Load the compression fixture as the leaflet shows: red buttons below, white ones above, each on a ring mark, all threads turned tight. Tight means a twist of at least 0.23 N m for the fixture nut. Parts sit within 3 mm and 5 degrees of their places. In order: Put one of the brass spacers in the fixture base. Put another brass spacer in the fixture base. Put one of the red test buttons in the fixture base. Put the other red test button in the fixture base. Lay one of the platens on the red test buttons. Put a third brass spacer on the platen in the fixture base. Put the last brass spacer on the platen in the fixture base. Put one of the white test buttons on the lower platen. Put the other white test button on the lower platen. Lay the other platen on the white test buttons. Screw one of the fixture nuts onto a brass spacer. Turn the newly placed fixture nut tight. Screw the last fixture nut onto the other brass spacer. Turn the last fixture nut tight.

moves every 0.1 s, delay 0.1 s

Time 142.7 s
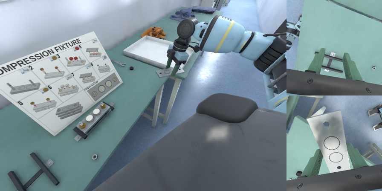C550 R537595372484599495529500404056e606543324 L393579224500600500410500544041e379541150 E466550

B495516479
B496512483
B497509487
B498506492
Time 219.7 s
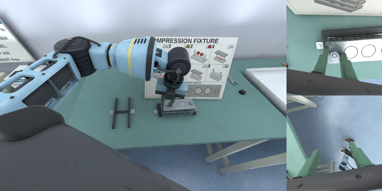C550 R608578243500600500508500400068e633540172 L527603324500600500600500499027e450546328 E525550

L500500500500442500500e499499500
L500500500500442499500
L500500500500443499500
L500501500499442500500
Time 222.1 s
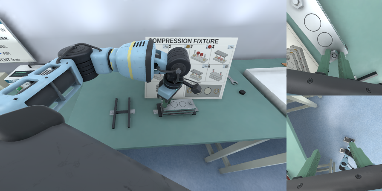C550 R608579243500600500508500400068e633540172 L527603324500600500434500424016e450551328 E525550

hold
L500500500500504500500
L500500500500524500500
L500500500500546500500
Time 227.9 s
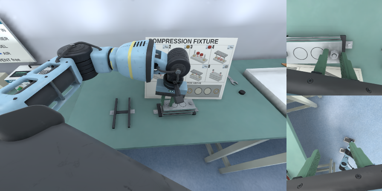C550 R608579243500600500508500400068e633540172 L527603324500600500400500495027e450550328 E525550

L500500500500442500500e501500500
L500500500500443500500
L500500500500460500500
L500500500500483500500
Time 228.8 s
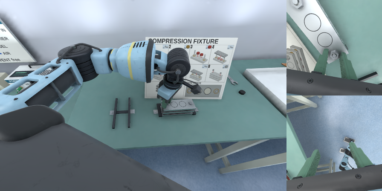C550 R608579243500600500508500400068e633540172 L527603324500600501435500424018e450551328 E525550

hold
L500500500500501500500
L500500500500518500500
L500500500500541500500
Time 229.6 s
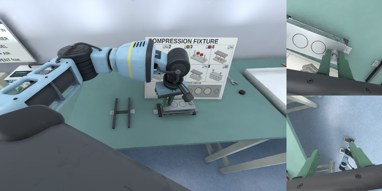C550 R608579243500600500508500400068e633540172 L527603324500600500400500499016e450550328 E525550

L500500500501558500500e500493501
L500500500501558500500
L500500500501558500500
L500500500500558500500
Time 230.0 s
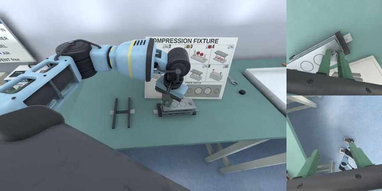C550 R608578243500600500508500400068e633540172 L527603324500600500435500576016e450548328 E525550

L500500500500558500500
L500500500501559500500
L500500500501558500500
L500500500500558500500
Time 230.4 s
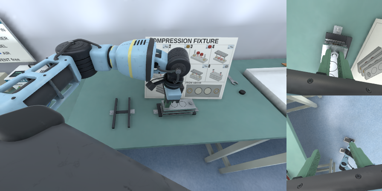C550 R608578243500600500508500400068e633540172 L527603324500600500518500598016e450547328 E525550

L500500500500558500500
L500500500501558500500e500495500
L500500500501558500500
L500500500500558500500
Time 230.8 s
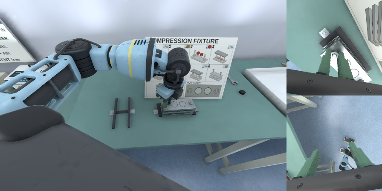C550 R608579243500600500508500400068e633540172 L527603324500600500587500549016e450546328 E525550

L500500500500549500500
L500500500500537500500
L500500500500530500500
L500500500500528500500
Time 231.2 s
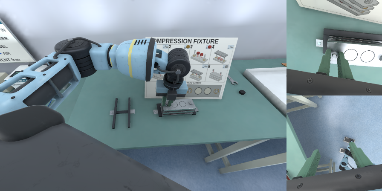C550 R608579243500600500508500400068e633540172 L527603324500600500599500483016e450546328 E525550

L500500500500527500500
L500500500500527500500
L500500500501528500500
L500500500501528500500
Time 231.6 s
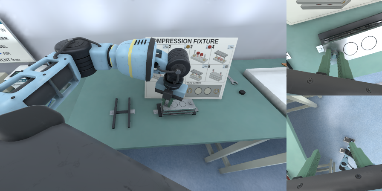C550 R608579243500600500508500400068e633540172 L527603324500600500583500445016e450546328 E525550

L500500500500528500500
L500500500500528500500e501496500
L500500500500528500500
L500500500500527500500
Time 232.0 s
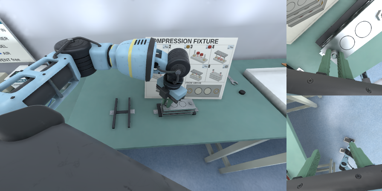C550 R608579243500600500508500400068e633540172 L527604324500600500553500415016e450545328 E525550

L500500500500519500500
L500500500500508500500
hold
hold
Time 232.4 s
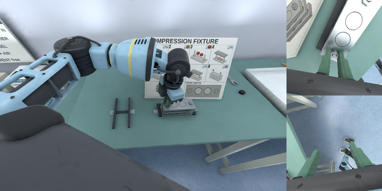C550 R608579243500600500508500400068e633540172 L527604324500600500533500406016e450545328 E525550

hold
L500500500500500500511
hold
hold
hold
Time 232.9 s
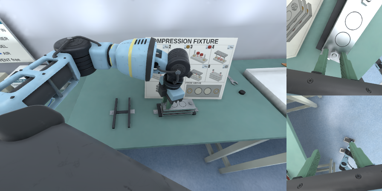C550 R608579243500600500508500400068e633540172 L527604324500600500533500405027e450545328 E525550

L500500500500498500500
L500500500500479500500
L500500500500457500500
L500500500500447500500
L501500500500446500500
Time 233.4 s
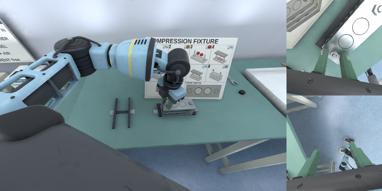C550 R608579243500600500508500400068e633540172 L527604324500600500569500427027e450546328 E525550

L501500500500445500500e500499500
L500500500500445500500
L500500500500444500500
L500500500500444499500
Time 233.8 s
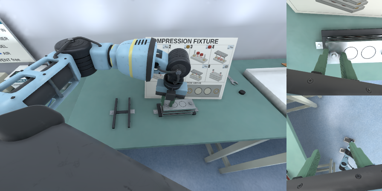C550 R608579243500600500508500400068e633540172 L527604324499600500600501502027e450546328 E525550

L500500500500445499500
L500500500499447500500
L500500500499466500500
L500500500500488500500
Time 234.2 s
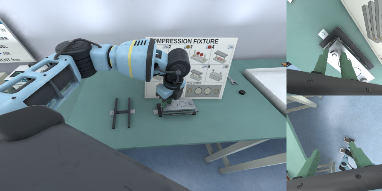C550 R608579243500600500508500400068e633540172 L527604324500600500569500572027e450547328 E525550

hold
hold
L500500500500500500473
hold
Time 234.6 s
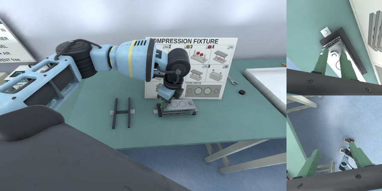C550 R608579243500600500508500400068e633540172 L527604324500600500566500575023e450547328 E525550

hold
hold
L500500500500501500500
L500500500500512500500
L500500500500524500500
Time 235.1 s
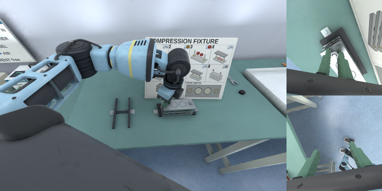C550 R608579243500600500508500400068e633540172 L527604324500600500568500574016e450547328 E525550

L500500500500530500500e501496500
L500500500500531500500
L500500500500524500500
L500500500500515500500
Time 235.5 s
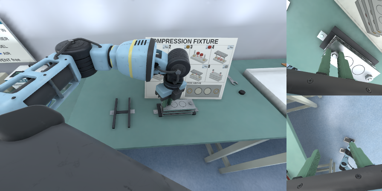C550 R608579243500600500508500400068e633540172 L527604324500600500592500539016e450547328 E525550

L500500500500512500500
L500500500500511500500
L500500500501511500500
L500500500501511500500
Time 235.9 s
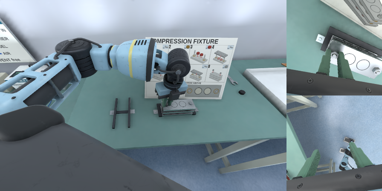C550 R608579243500600500508500400068e633540172 L527604324500600500597500523016e450547328 E525550

L500500500500511500500
L500500500500511500500
L500500500500511500500
L500500500500511500500
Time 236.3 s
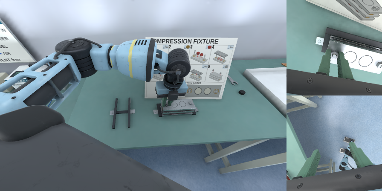C550 R608579243500600500508500400068e633540172 L527604324500600500600500507016e450546328 E525550

L500500500500511500500
L500500500500497500500
hold
hold
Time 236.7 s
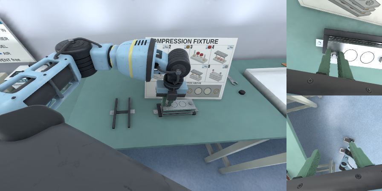C550 R608579243500600500508500400068e633540172 L527604324499600500600501503016e450547328 E525550

hold
hold
hold
hold
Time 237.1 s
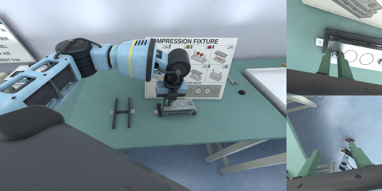C550 R608579243500600500508500400068e633540172 L527604324499600500600501504016e450547328 E525550

hold
hold
hold
hold
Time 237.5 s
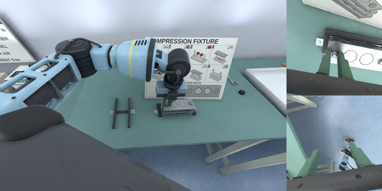C550 R608579243500600500508500400068e633540172 L527604324499600500600501504016e450547328 E525550

hold
hold
L500500500500500500513
hold
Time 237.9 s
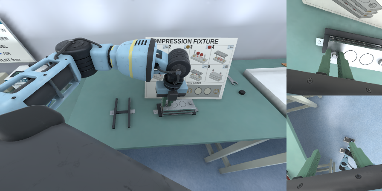C550 R608579243500600500508500400068e633540172 L527604324499600500600501504016e450547328 E525550

hold
hold
hold
L501494500500499500500
L504484500500497500500
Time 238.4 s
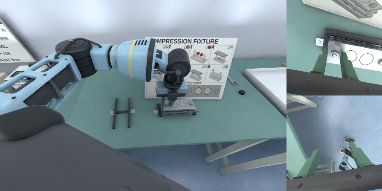C550 R608579243500600500508500400068e633540172 L527604324499600500600501504029e450547328 E525550

L514481501500487500500
L527487502500472500500
L535495502500463500500
L537499503500460500500
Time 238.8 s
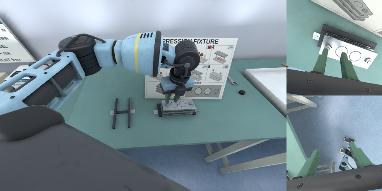C550 R608579243500600500508500400068e633540172 L535597325499600500595501533029e460544326 E525550

L538500503500460499500
L537500503500460499500
L531505502500467499500
L522512502501478500500
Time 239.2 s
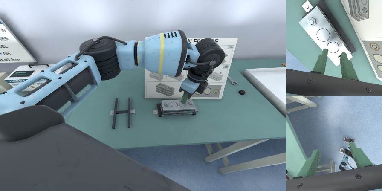C550 R608579243500600500508500400068e633540172 L551597326500600499560501580029e476544320 E525550

L512516501501488500500
L505515501
L501510501
hold
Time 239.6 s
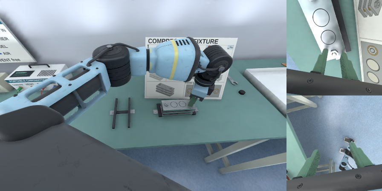C550 R608579243500600500508500400068e633540172 L556604327500600500546500589029e479547318 E525550

hold
hold
L500500500500500500471
hold
hold
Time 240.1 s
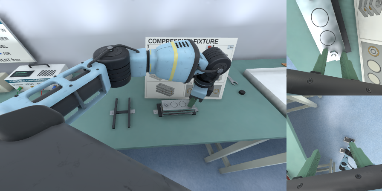C550 R608579243500600500508500400068e633540172 L556604327500600500546500589020e479547318 E525550

hold
hold
L500500500500502500500
L500500500500504500500
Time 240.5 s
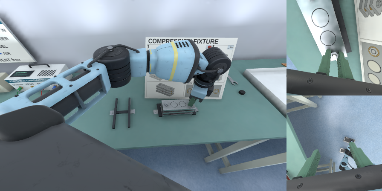C550 R608579243500600500508500400068e633540172 L556604326500600500546500589016e479547318 E525550

L500500500500505499500
L500500500500505500500
L500500500500504500500
L501500500500503500500
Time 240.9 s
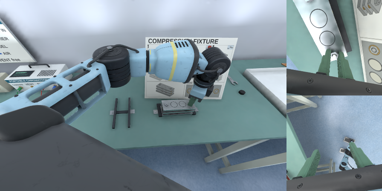C550 R608579243500600500508500400068e633540172 L556604326500600500551500586016e479547318 E525550

L500500500500503500500
hold
L500500500500502500500
L500500500500503500500
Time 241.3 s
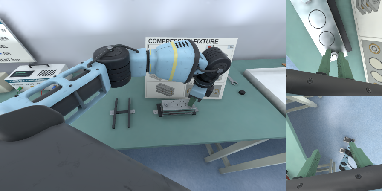C550 R608579243500600500508500400068e633540172 L556604326500600500553500585016e479547318 E525550

L500500500500503500500
L500500500500503500500
L500500500500504500500
L500500500500504500500
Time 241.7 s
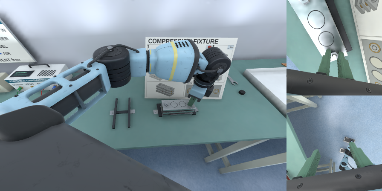C550 R608579243500600500508500400068e633540172 L556604326500600500556500583016e479547318 E525550

L500500500500504500500
L500500500500504500500
L500500500500508500500
L500500500500511500500
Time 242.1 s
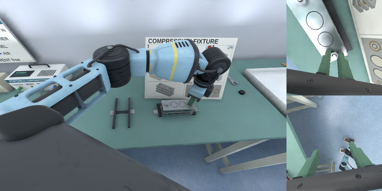C550 R608579243500600500508500400068e633540172 L556604326500600500561500579016e479547318 E525550

L500500500500509500500
L500500500500507500500
L500500500500507500500
L500500500500500500500
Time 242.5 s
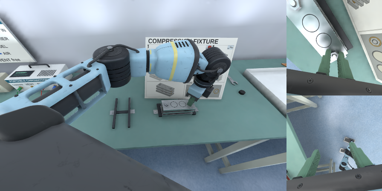C550 R608579243500600500508500400068e633540172 L556604326500600500570500572016e479547318 E525550

hold
hold
hold
hold
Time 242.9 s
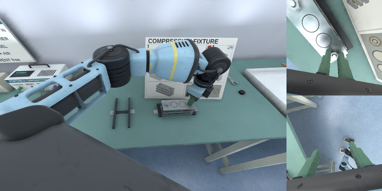C550 R608579243500600500508500400068e633540172 L556604326500600500569500573016e479547318 E525550

hold
hold
hold
hold
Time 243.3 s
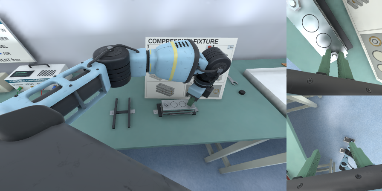C550 R608579243500600500508500400068e633540172 L556604326500600500569500573016e479547318 E525550

hold
hold
hold
hold
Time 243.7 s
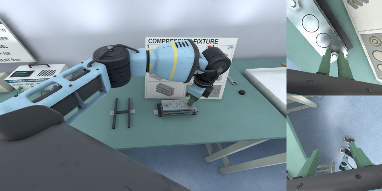C550 R608579243500600500508500400068e633540172 L556604326500600500569500573016e479547318 E525550

L500500500500500500515
hold
hold
hold
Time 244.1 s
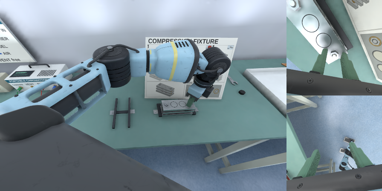C550 R608579243500600500508500400068e633540172 L556604326500600500569500573031e479547318 E525550

L500498500
L499490500
L495481499
L482476495
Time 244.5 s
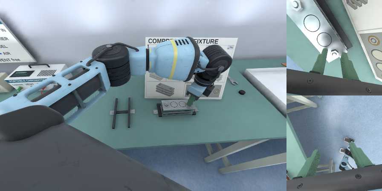C550 R608579243499600500508500400068e633540172 L555600326500600500569500573031e478545319 E525550

L469474492
L461476490
L458478489
L457480489
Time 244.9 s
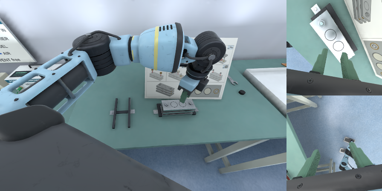C550 R608579243499600500508500400068e633540172 L542590323500600500569500573031e467541324 E525550

L458480489
L460482490
L465484491
L474487493
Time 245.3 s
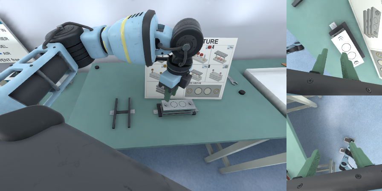C550 R608579243499600500508500400068e633540172 L522581318501600500569500573031e447537328 E525550

L483492495500500501500
L492496498
L498499499
hold
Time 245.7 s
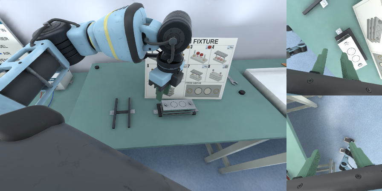C550 R608579243499600500508500400068e633540172 L518579316500600500569500573031e443536329 E525550

hold
hold
hold
hold
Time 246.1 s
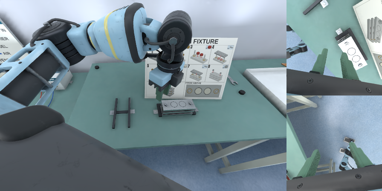C550 R608579243500600500508500400068e633540172 L518579316500600500569500573031e443536329 E525550

hold
hold
hold
hold
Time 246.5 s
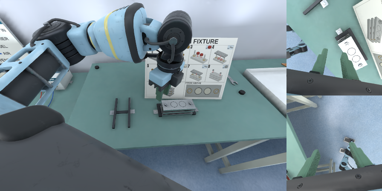C550 R608579243500600500508500400068e633540172 L518579316500600500569500573031e443536329 E525550

done
